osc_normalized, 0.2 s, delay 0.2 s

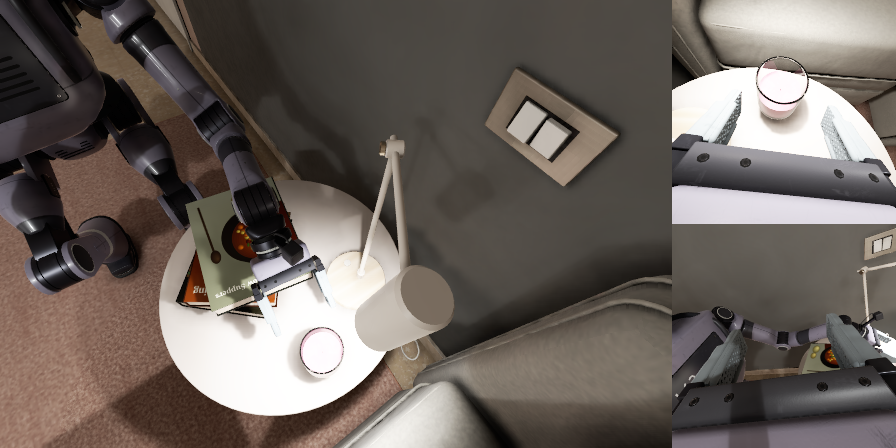R 425 -54 961, -22 97 -9, 97 20 -15, 94. L 669 266 575, 76 -10 -64, -12 -99 0, 94. Camera 814 224 1142, -40 30 -87, 57 82 2

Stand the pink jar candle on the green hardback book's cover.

[0.000, 0.000, 0.000, 0.000, 0.000, 0.000, -1.00, 0.095, -0.001, -0.080, -0.010, 0.000, 0.000, -1.00]
